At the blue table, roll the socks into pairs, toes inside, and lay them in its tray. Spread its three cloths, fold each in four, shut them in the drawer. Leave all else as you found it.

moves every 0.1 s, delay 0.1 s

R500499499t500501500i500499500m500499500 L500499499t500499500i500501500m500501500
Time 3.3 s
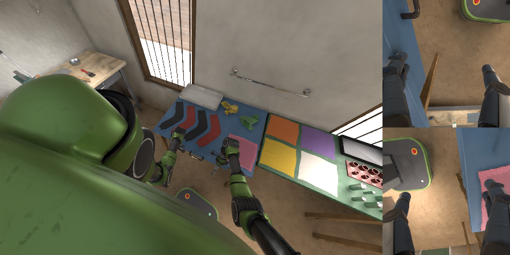C558 R548728316500600500558500582126t500425646i512574647m488574647e554649248 L470746347500600500442500418126t500575645i512426647m488426647e463656284 E535558

R503498497500502500500t500503501i500498501m500498501 L500497499502497500500t500497501i500502501m500502501
R508497494501506500500t500507503i500495502m500495502 L499493499504494500500t500493503i500506502m500506502
R514496492501510499500t500504501i500497501m500497501 L499490499506490499500t500496501i500503501m500503501
R517495490502512499500t500511503i500492502m500492502 L499488500507488499500t500489503i500509502m500509502
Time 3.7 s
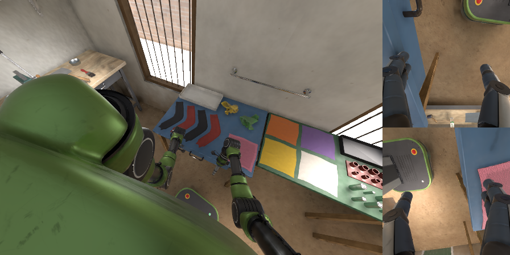C558 R550728315500600500561500579124t500429647i512571648m488571648e554649246 L470745347500600503446502416125t500571647i512429648m488429648e463656282 E535558

R519494490501514499500t500498499i500501499m500501499 L500488501507486499500t500501499i500499499m500499499
R521493490501514500500t500509502i500493502m500493502 L501487502507485499500t500491502i500508502m500508502
R522493490501515500500t500496497i500501498m500501498 L502487503507484499500t500503497i500498498m500498498
R523492489501516500500t500504501i500497501m500497501 L502486504507483499500t500495501i500504501m500504501
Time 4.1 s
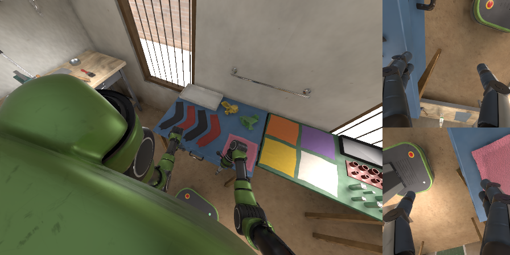C558 R556726313501600502573498568114t500435649i512566649m488566649e556651241 L470741348500599511461510409113t500565648i512434649m488434649e462656278 E535558

R524492488502517499500t500512502i500490502m500490502 L502484504507482498500t500487502i500510502m500510502
R524491487502517499500t500499499i500502499m500502499 L502484503507482498500t500500499i500500499m500500499
R525490486501517499500t500505500i500496500m500496500 L502483503507481498500t500494500i500505500m500505500
R525489485501518500500t500492496i500505497m500505497 L503482504507481498500t500508496i500495497m500495497
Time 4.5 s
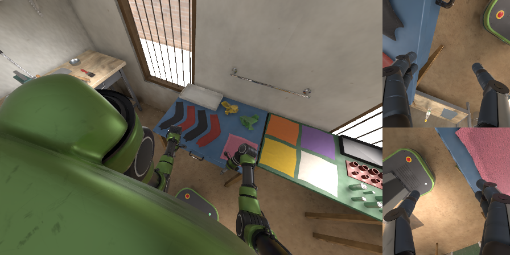C558 R565723309502600503586497552106t500439649i512562649m488562649e557653234 L470735350499598519481519404103t500559648i512439649m488439649e461656274 E535558

R526489485501519500500t500497498i500501498m500501498 L503482504506480497500t500504498i500499498m500499498
R526489483501519500500t500498498i500501498m500501498 L504481504505480497500t500497500i500502500m500502500
R525487483501519500500t500502499i500498499m500498499 L504481503504479496500t500499499i500501499m500501499
R525487481501519501500i500499500m500499500 L504480502504479496500t500493501i500505501m500505501
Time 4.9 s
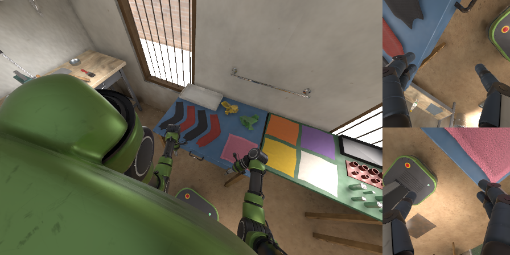C558 R573718304502600504595497531110t500437646i512563647m488563647e557654228 L471728353496597526506526404104t500560647i512439647m488439647e461655271 E535558

R524486481501520501500t500509501i500493501m500493501 L504480501503479496500t500485501i500512501m500512501
R524486480500520501500t500503500i500496500m500496500 L505479500503479496500t500499500i500501500m500501500
R523485480500520501500t500503500 L506479500502479495500t500492500i500506500m500506500
R522485479500520501500t500501499i500497499m500497499 L507479499501479495500t500505498i500499498m500499498
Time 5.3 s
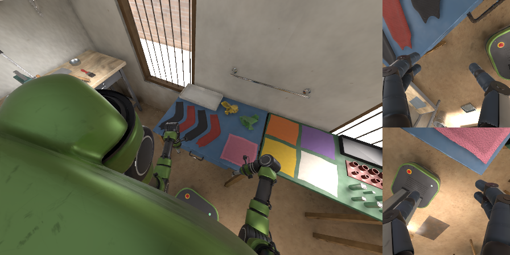C558 R582713298502600504600498507098t500442646i512558647m488558647e556655222 L473721353494596528531528409090t500553647i512445648m488445648e460655269 E535558

R520484479501520502500t500503499i500497499m500497499 L507479498500479495500t500499499i500501499m500501499
R519484478501519502500t500501500i500499500m500499500 L508479497499480494500t500487499i500510500m500510500
R518483478501519502500t500512501i500491501m500491501 L509478496499480494500t500499500i500501500m500501500
R517484477501519502500t500504500i500495500m500495500 L509478496498481494500t500490499i500510500m500510500
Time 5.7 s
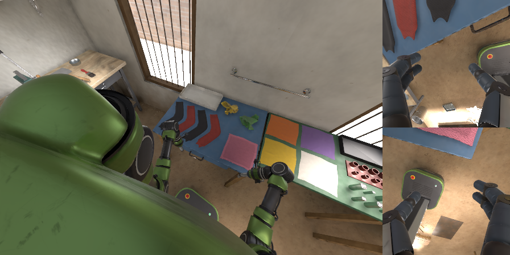C558 R589708291500600505599500483094t500444646i512555647m488555647e555655217 L475714353493596526555525420079t500546646i512451647m488451647e460655267 E535558

R516483478501519502500t500503500 L510478495498481493500t500505499i500499499m500499499
R514483478501519502500t500503500i500497500m500497500 L510478494497482493500t500502499
R512482479501518503500t500514499i500490500m500490500 L511478493496482493500i500499500m500499500
R511482479501518503500t500505500i500496500m500496500 L511478493495483493500t500499500
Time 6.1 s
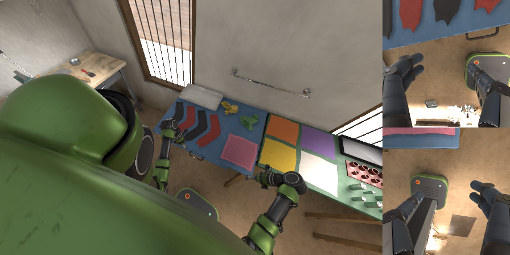C558 R595702283499600506592504461081t500451646i512549647m488549647e551655213 L479706351495597522573518434079t500548645i512452647m488452647e460655265 E535558

R510482479501517503500t500513498i500488499m500488499 L511479492495484493500t500496500i500503500m500503500
R508482480501517503500t500497500i500499500m500499500 L511479491495485493500t500488500i500508500m500508500
R506482480501517503500 L512479490494486493500t500498500i500501500m500501500
R506482481501516503500t500498500i500499500m500499500 L512478490494486493500t500488499i500510500m500510500
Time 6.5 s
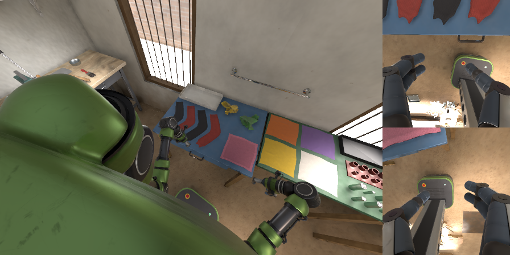C558 R598696276496600508582508443064t500460645i512541647m488541647e548655210 L483699349500599515586508449068t500541645i512456647m488456647e460655264 E535558

R505482482501515503500t500499500i500501500m500501500 L512478490494487493500t500502500i500502500m500502500
R504483483501514503500t500501500i500499500m500499500 L511479490494488493500t500501500i500501500m500501500
R502483484501514503500i500499500m500499500 L511480489493489493500i500499500m500499500
R501484484501513503500t500501500i500499500m500499500 L511480489493490493500t500500501i500501500m500501500
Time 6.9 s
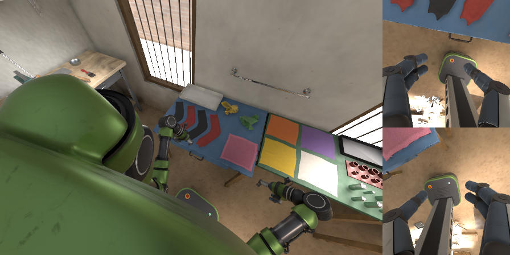C558 R600690271494599511569512429066t500458645i512541647m488541647e544655208 L488692345506600508593497463065t500541645i512459647m488459647e460655263 E535558

R500484485501513503500t500504500i500497500m500497500 L510481489493491494500t500497500i500502500m500502500
R500485487501512503500t500511499i500492499m500492499 L510482489494492494500t500491499i500507499m500507499
R500486488501511503500t500505500i500496500m500496500 L509483489494493495500t500496499i500503499m500503499
R499486489502510502500t500513498i500489499m500489499 L509483489494493495500t500489498i500510499m500510499
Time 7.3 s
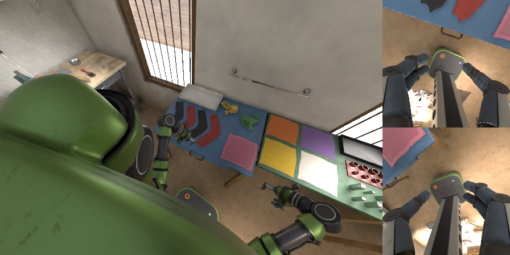C558 R600684266492599513557515419055t500464645i512536646m488536646e541655207 L492685341513599501596488474056t500536645i512463646m488463646e460654263 E535558

R499489491501507502500t500496500i500502500m500502500 L506487492495495496500t500504500i500499500m500499500
R499494495501504501500 L503492495t500505501
Rt500492501
L500499499
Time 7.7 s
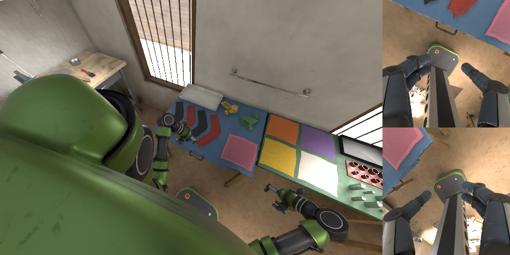C558 R600681263491598515550518415055t500463645i512536646m488536646e538654207 L494681339517599496597483480056t500537645i512464646m488464646e460654262 E535558

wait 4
R499499498
L499499498
hold
hold
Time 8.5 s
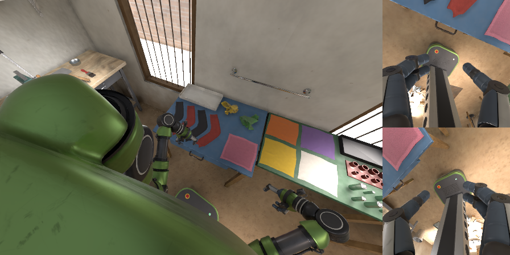C558 R600681263491598515550518415059t500462645i512537646m488537646e538654207 L494681339517599496597483480059t500539646i512463646m488463646e460654262 E535558

L499500499
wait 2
B499504500
B498511499
B498518498
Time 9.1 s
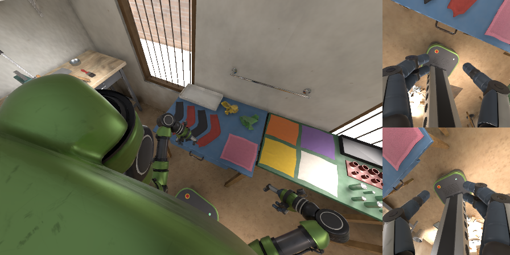C558 R600681263491598515550518415059t500462645i512537646m488537646e537654207 L494681339517599496597483480059t500539646i512463646m488463646e459654262 E535558

L496500501 B497525497
B496532497
B494538496
B494544496
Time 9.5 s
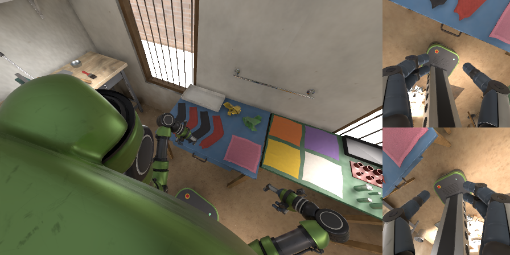C557 R602683266491598515550518415059t500462645i512537646m488537646e540656210 L496683342517599497597483480059t500539646i512463646m488463646e462657266 E535558

B493549495
B493554494
B492558494
B492561494
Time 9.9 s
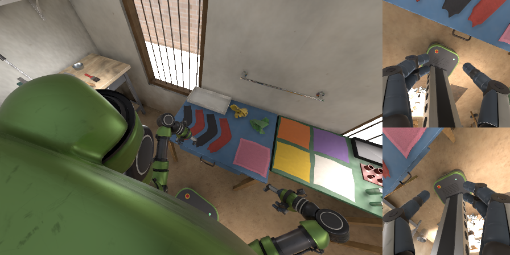C558 R595684263491598515550518415059t500462645i512537646m488537646e534657207 L489683338517599497597483481059t500539646i512463646m488463646e455657262 E535558

B491564494
B491567493
B491568493
B491568493
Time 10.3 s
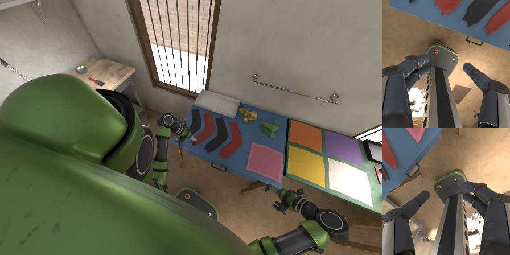C557 R597683263491598515550518415059t500462645i512537646m488537646e536656206 L491682338517599497597483481059t500539646i512463646m488463646e457656262 E535558

B490568493
B490568493
B491566493
B492564494
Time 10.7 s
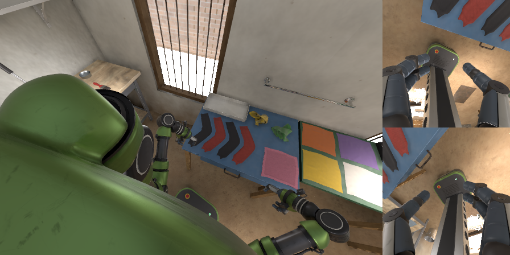C558 R595684261491598515550518415059t500462645i512537646m488537646e533658205 L490684337517599496596483480059t500539646i512463646m488463646e456658261 E535558

B492561494
B492557494
B492552494
B493548495
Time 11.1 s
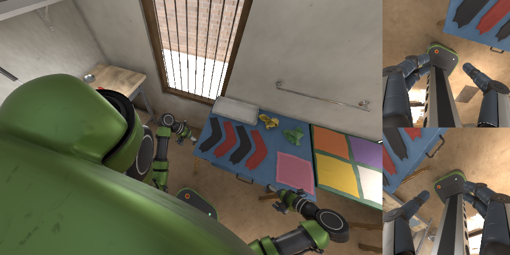C558 R599681264491598515550517415059t500462645i512537646m488537646e538655207 L494682340517598496596483480059t500539646i512463646m488463646e460655263 E535558

B494542496
B495536497
B496530497
B497524497
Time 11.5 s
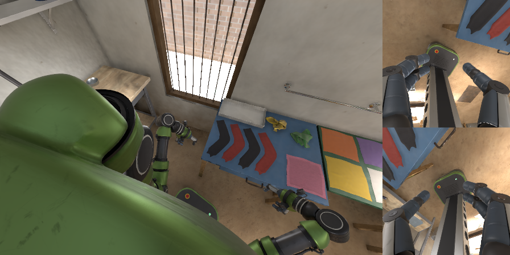C558 R601683261491598515551517416059t500462645i512537646m488537646e540656204 L494683335517598497597483481059t500539646i512463646m488463646e462656258 E535558

B498516498
B499509499
B500504499
B500505496
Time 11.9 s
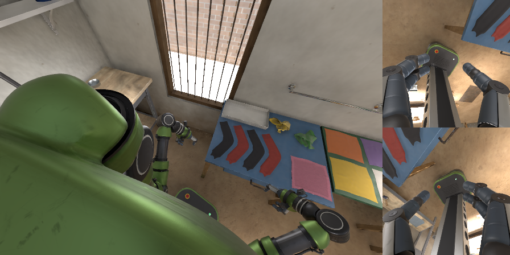C558 R598683259491598515550517415059t500462645i512537646m488537646e536656202 L492683335517598496596483480059t500539646i512463646m488463646e458656258 E535558

B501510490
B502518483
B503525477
B504532471
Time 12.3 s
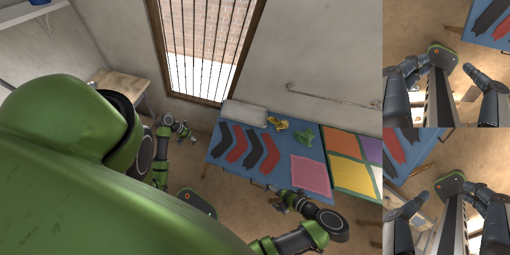C558 R596683260491598516549518415059t500462645i512537646m488537646e533656205 L491683336516599497596483479059t500539646i512463646m488463646e455656261 E535558

B505537466
B505542460
B506547455
B507552451
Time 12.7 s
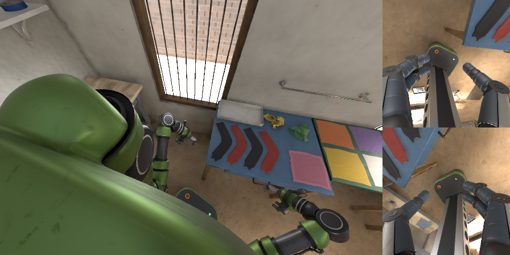C558 R600682262491598515549518415059t500462645i512537646m488537646e538656206 L495682339517599496596483479059t500539646i512463646m488463646e460656262 E535558

B508556448
B509559444
B510562441
B510565439
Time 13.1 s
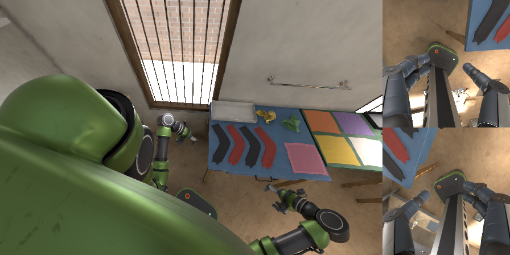C557 R597683265491598516548518414059t500462645i512537646m488537646e534656210 L493683343517599496596483478059t500539646i512463646m488463646e457656267 E535558

B510567437
B510568436
B510568435
B511568435
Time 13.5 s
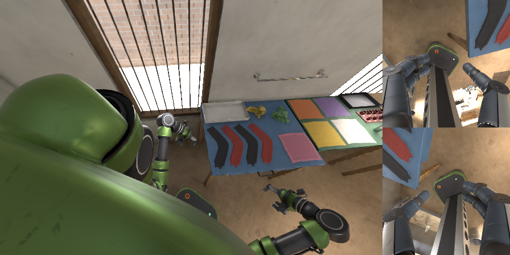C557 R595678260491598516548518414059t500462645i512537646m488537646e532651205 L491678338517599496596483478059t500539646i512463646m488463646e455651263 E535558

B511567436
B510566438
B509564440
B509561442
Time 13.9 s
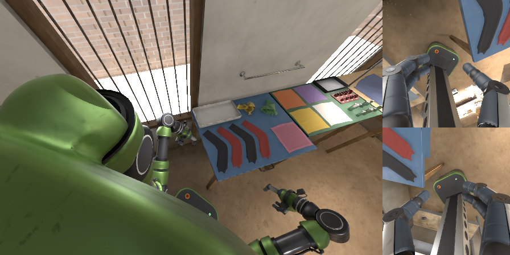C557 R597679265491598516548518414059t500462645i512537646m488537646e534653209 L492679342517599496596483478059t500539646i512463646m488463646e457653266 E535558

B509557445
B508554449
B507550453
B506545457
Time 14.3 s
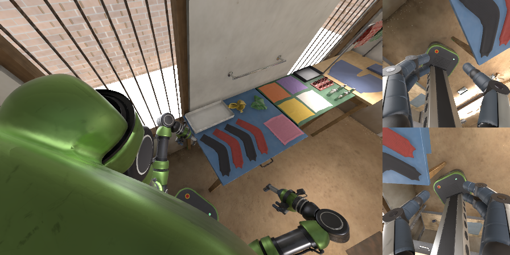C558 R597682261492598515548518414059t500462645i512537646m488537646e534656206 L493682339517598496596483478059t500539646i512463646m488463646e458656263 E535558

B505539463
B504534468
B503528474
B502522479
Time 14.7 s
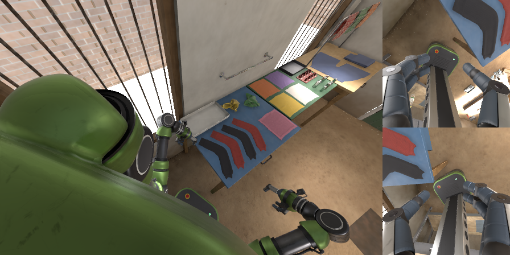C558 R600684256492598515549518414059t500462645i512537646m488537646e538657201 L496684334517598496596483479059t500539646i512463646m488463646e461657258 E535558

B502515486
B501508492
B501504496
B504509492
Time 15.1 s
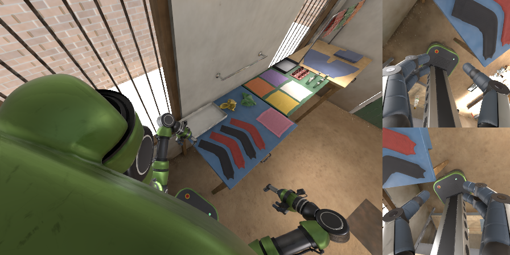C558 R598684261491598515550517415059t500462645i512537646m488537646e537657204 L493684336517598496596483480059t500539646i512463646m488463646e459657260 E535558

B510520484
B517532475
B522541467
B526548461
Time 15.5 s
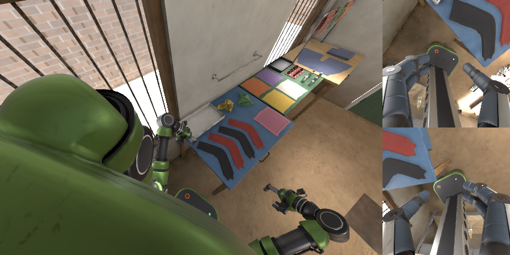C557 R598684267491598516550519415059t500462645i512537646m488537646e536657212 L493683343516599497597483480059t500539646i512463646m488463646e458657268 E535558

B529553457
B530555455
B530554455
B528550458
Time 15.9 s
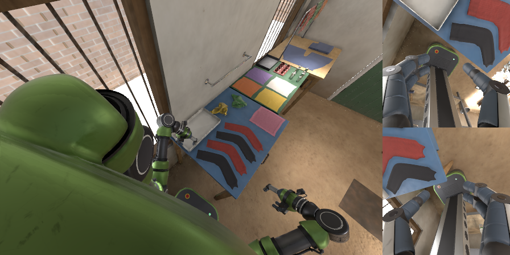C557 R601679263491598515549518415059t500462645i512537646m488537646e539652207 L497679340517598496596483479059t500539646i512463646m488463646e462652264 E535558

B525545463
B520537469
B515528477
B508516486
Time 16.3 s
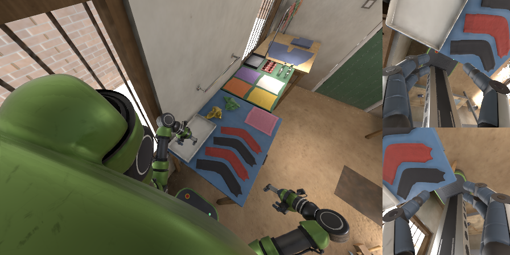C557 R603680264491598515550517415059t500462645i512537646m488537646e542654206 L497681339517598496597483481059t500539646i512463646m488463646e464654261 E535558

hold
hold
hold
hold
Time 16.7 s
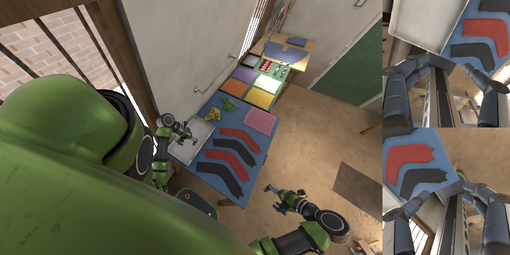C558 R597679256491598515549518415059t500462645i512537646m488537646e535652200 L492679333517599496596483479059t500539646i512463646m488463646e457652256 E535558

hold
hold
hold
hold
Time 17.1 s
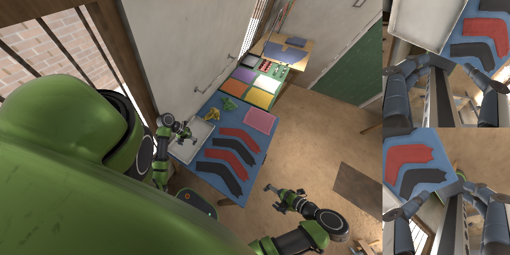C558 R600685261491598515549518415059t500462645i512537646m488537646e538658205 L495685337517599496596483479059t500539646i512463646m488463646e460658261 E535558

hold
hold
E488502
E461506
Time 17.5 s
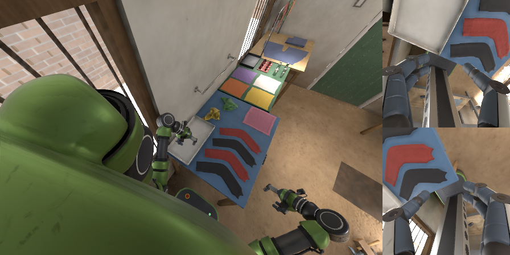C559 R600685260491598515549518415059t500462645i512537646m488537646e538658204 L495685337517599496596483479059t500539646i512463646m488463646e460658261 E535558

E428511
E402515
E392517
E402515
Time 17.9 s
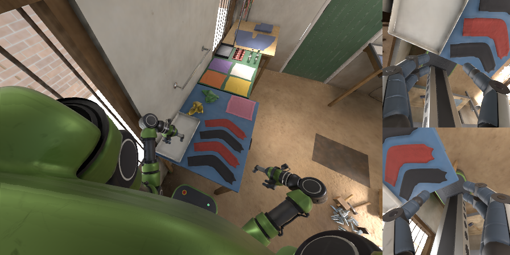C559 R591682279488598513565518426059t500462645i512537646m488537646e540655212 L473682334517599500599483498059t500539646i512463646m488463646e453655253 E521560

E430511
hold
hold
hold
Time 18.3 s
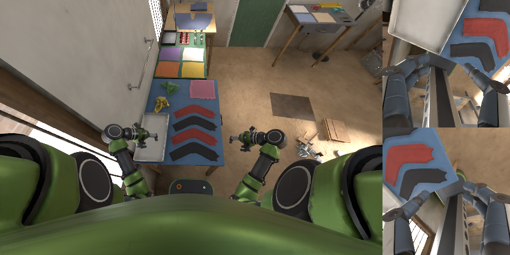C562 R567677314484598508588518456059t500462645i512537646m488537646e546651233 L437677319516599506592483536059t500539646i512463646m488463646e450651236 E501563

hold
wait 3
R500501499 L500501499
R500506499e500506500 L500506499e500506500
R500512499e500513500 L500513499e500513500
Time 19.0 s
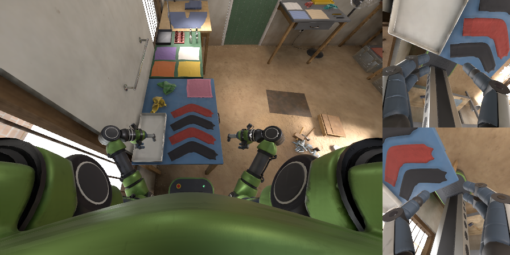C563 R564677316484598507590518459059t500462645i512537646m488537646e546651234 L434677317516599507590483539059t500539646i512463646m488463646e450651235 E500563

R500520499e500521500 L500520499e500521500
R500526499e500524500 L500525499e500524500
R500530499e499525499 L500530499e501525499
R500528499e499525499 L500529499e501525499
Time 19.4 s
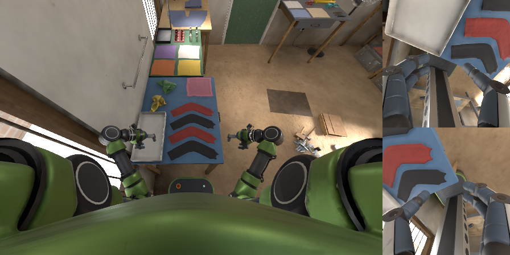C564 R564685311484598507590518460059t500462645i512537646m488537646e547658229 L434685311516599507590483540059t500539646i512463646m488463646e451658229 E500563

R500526499e500525500 L500526499e500525500
R500525499e500525500 L500524499e500525500
R500525499e500525500 L500525499e500525500
R500526499e500525500 L500526499e500525500
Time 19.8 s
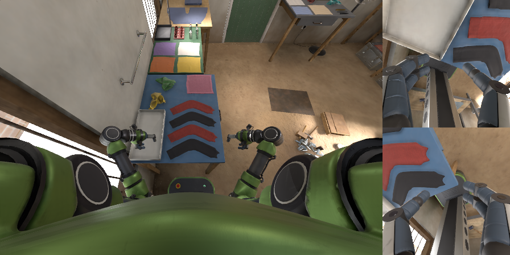C562 R568684320484598507590518461059t500462645i512537646m488537646e551655238 L438684319516599507590483541059t500539646i512463646m488463646e455655237 E500563

R500524499e500525500 L500524499e500526500
R500524499e500526500 L500524499e500526501
R500525499e500526500 L500525499e500526500
R500525499e500526500 L500525499e500526500
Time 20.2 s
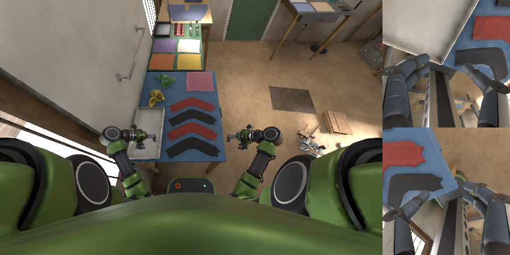C563 R564683314484598507589518459059t500462645i512537646m488537646e546654232 L434682316516599507591483539059t500539646i512463646m488463646e450654233 E500563

R500525499e500526500 L500525499e500526500
R500525499e500526500 L500525499e500526500
R500526499e500526500 L500526499e500526500
R500524499e500526500 L500524499e500526501
